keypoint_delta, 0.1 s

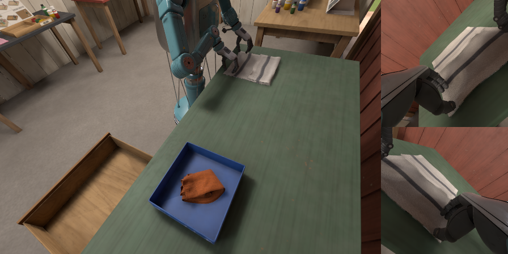R 170 611 918, 4 100 -2, 86 -4 -51, 34, tips 15 22 124, 21 71 125, 4 72 125. L 287 611 1116, 3 100 -2, -85 4 52, 34, tips 15 -22 124, 21 -71 125, 4 -71 125. Base. Camera 1437, -8 77 63, 99 10 0

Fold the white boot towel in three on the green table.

R498511500500502500508499495t500500500i500500500m500500500 L499513501506500495498499500t500500500i500500500m500500500 B500500500
